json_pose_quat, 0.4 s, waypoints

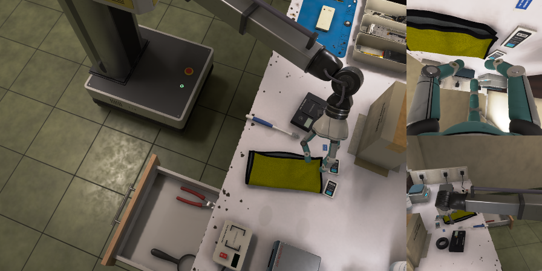R 846 -445 336, 10 -65 -75, 97 -9 21, 44, tips 0 -30 147, 26 16 147, -26 15 147. Camera 637 -836 1242, -14 35 -93, 93 36 0
{"arm": {"position": [0.846, -0.445, 0.336], "rotation": [0.303, 0.714, 0.604, -0.184], "gripper": 0.044, "thumb": [0.000, -0.030, 0.147], "index": [0.026, 0.016, 0.147], "middle": [-0.026, 0.015, 0.147]}}

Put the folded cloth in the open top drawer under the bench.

{"arm": {"position": [0.850, -0.449, 0.331], "rotation": [0.319, 0.593, 0.732, -0.104], "middle": [-0.027, 0.016, 0.146]}}
